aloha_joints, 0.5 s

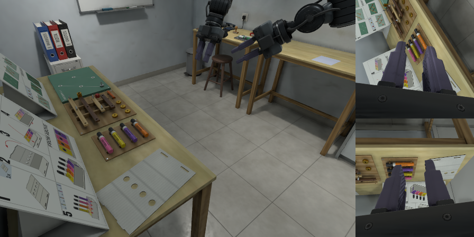R joints -15 42 -72 114 44 -45 23, 201 -134 1039, 50 13 -86, -26 97 0, 29. L joints -20 48 -54 117 1 -13 95, 213 50 1102, 42 -70 -57, -22 54 -82, 26. Torso joints 786. Base. Camera 774 474 1332, -48 -65 -58, -80 60 -1
[-0.342, 0.832, -0.942, 2.047, 0.025, -0.224, 1.665, 0.28, -0.255, 0.735, -1.264, 1.995, 0.770, -0.781, 0.404, 0.31, 0.786, 0.000, 0.000, 0.000]

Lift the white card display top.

[-0.341, 0.834, -0.940, 2.047, 0.023, -0.224, 1.667, 0.28, -0.253, 0.733, -1.262, 1.995, 0.768, -0.782, 0.405, 0.31, 0.786, 0.035, 0.024, -0.009]
